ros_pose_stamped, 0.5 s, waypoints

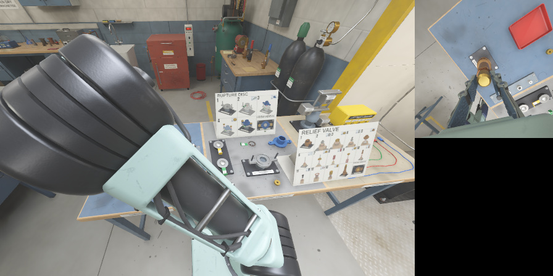R 385 385 1121, 0 0 -100, 95 -31 0, 37. Base. Camera 0 125 1576, 69 -8 -72, -11 -99 0
pose: {position: {x: 0.3847, y: 0.3845, z: 1.1208}, orientation: {x: -0.810, y: -0.586, z: 0.000, w: 0.001}}
gripper: {position: 0.0367}
base: {forward: 0.0000, left: 0.0000, turn_left: 0.000}

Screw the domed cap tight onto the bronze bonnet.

pose: {position: {x: 0.3844, y: 0.3840, z: 1.1214}, orientation: {x: -0.745, y: -0.667, z: 0.001, w: 0.000}}
gripper: {position: 0.0469}
base: {forward: 0.0002, left: 0.0001, turn_left: 0.000}
